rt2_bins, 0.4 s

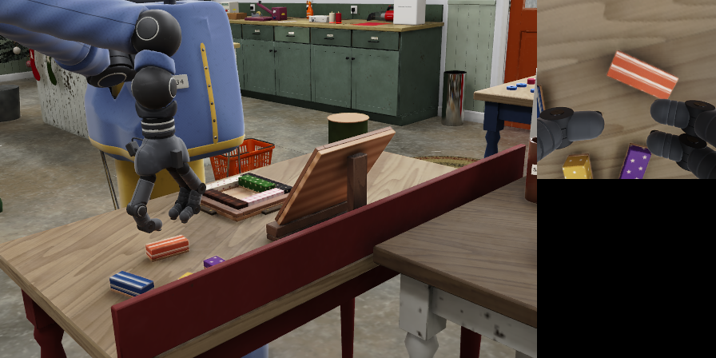R 800 -422 80, -1 1 -100, -28 96 1, 37, tips 0 -30 159, 15 29 160, -15 29 160. Base. Camera 1803 -878 524, -78 54 -32, 58 81 -4

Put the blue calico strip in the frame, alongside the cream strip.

0 165 67 127 128 129 138 193 128 128 128 128 128 128 128 128 128 128 128 128
